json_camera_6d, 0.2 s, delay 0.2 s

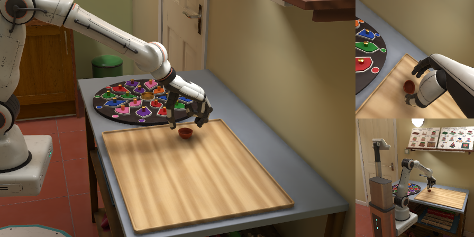R 29 13 1645, -2 90 44, 94 -13 31, 73, tips 22 19 177, 34 113 178, 9 113 178, -14 57 94, -31 55 85. Base. Camera 789, 2 -90 -43
{"arm": {"position": [0.029, 0.013, 1.645], "rotation": [-0.332, -0.420, 0.844, 0.943, -0.127, 0.308], "gripper": 0.073, "thumb": [0.022, 0.019, 0.177], "index": [0.034, 0.113, 0.178], "middle": [0.009, 0.113, 0.178], "ring": [-0.014, 0.057, 0.094], "little": [-0.031, 0.055, 0.085]}, "base": [0.000, 0.000, 0.000]}

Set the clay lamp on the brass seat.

{"arm": {"position": [0.030, 0.016, 1.647], "rotation": [-0.332, -0.417, 0.846, 0.943, -0.126, 0.308], "gripper": 0.067, "thumb": [0.022, 0.024, 0.177], "index": [0.034, 0.108, 0.178], "middle": [0.009, 0.108, 0.178], "ring": [-0.014, 0.057, 0.094], "little": [-0.030, 0.056, 0.084]}, "base": [0.000, 0.000, 0.000]}
